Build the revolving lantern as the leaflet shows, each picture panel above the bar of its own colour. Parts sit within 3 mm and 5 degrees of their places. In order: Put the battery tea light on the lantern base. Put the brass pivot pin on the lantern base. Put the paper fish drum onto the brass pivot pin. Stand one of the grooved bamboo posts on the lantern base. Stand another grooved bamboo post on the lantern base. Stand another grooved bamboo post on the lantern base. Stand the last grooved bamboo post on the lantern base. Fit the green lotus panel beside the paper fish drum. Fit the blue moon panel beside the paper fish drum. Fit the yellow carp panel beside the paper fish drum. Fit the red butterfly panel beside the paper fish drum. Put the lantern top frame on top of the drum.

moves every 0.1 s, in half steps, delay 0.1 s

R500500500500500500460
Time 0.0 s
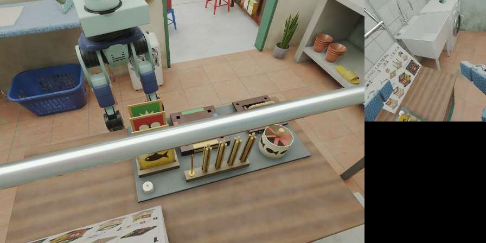C551 R428543367449556435423505564138e417467477

R506508495502496499460
R513522487505490496460
R525542473509484495460
R538560461512476493460
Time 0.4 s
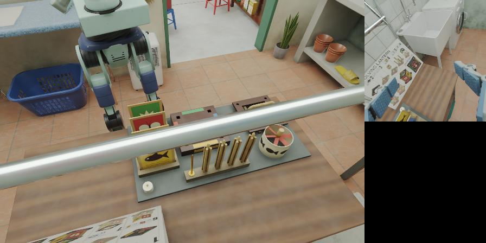C551 R430547365453559434420504560114e417467476

R547572453515470491460
R548578450518470491460
R548580448517470492465
R549582446517470492500
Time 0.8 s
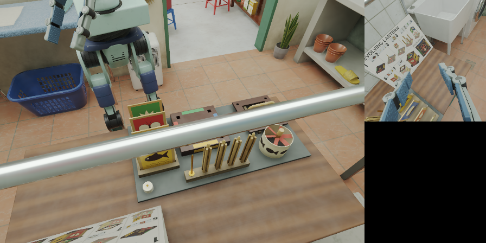C551 R440563354471569434410503543056e425467468

R548582448518472494500
R545582447518472494500
R545582447518472494500
R545582447518472496500
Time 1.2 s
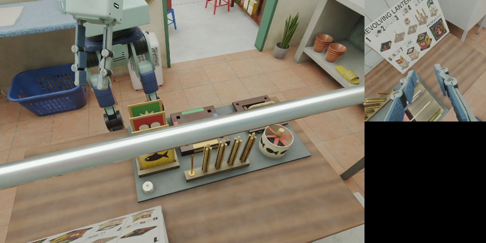C551 R450581343487579440403502524042e435471452

R544586446519472498500
R542586447519474498500
R540586451519474498500
R539586452520472500500
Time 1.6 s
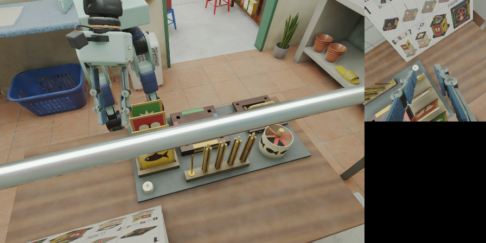C551 R460600331498587451400500505042e438480430

R537588453520472500500
R536592455523472500500
R531590458522472503500
R527588464520474502500
